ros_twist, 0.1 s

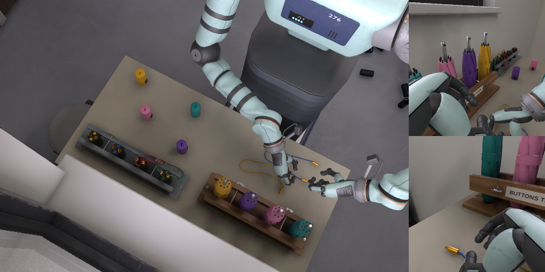R 380 160 30, -17 67 -72, 97 24 0, 8, tips 15 24 91, 15 54 92, 6 37 62. L 399 195 180, -35 -61 -71, -87 50 0, 8, tips 15 -25 90, 15 -54 91, 5 -36 62. Base. Camera 754 12 1312, -26 -12 -96, -48 88 2

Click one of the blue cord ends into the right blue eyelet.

right_twist: {linear: {x: -0.002, y: 0.048, z: -0.017}, angular: {x: 0.00, y: 0.01, z: 0.04}}
right_gripper: {position: 0.008}
right_thumb: {thumb_x: 0.000, thumb_y: 0.000, thumb_z: 0.000}
right_index: {index_x: 0.000, index_y: 0.000, index_z: 0.000}
right_middle: {middle_x: 0.000, middle_y: 0.000, middle_z: 0.000}
left_twist: {linear: {x: 0.000, y: 0.000, z: 0.000}, angular: {x: 0.00, y: 0.00, z: 0.00}}
left_gripper: {position: 0.009}
left_thumb: {thumb_x: 0.000, thumb_y: 0.000, thumb_z: 0.000}
left_index: {index_x: 0.000, index_y: 0.000, index_z: 0.000}
left_middle: {middle_x: 0.000, middle_y: 0.000, middle_z: 0.000}
cmd_vel: {linear: {x: 0.000, y: 0.000}, angular: {z: 0.00}}
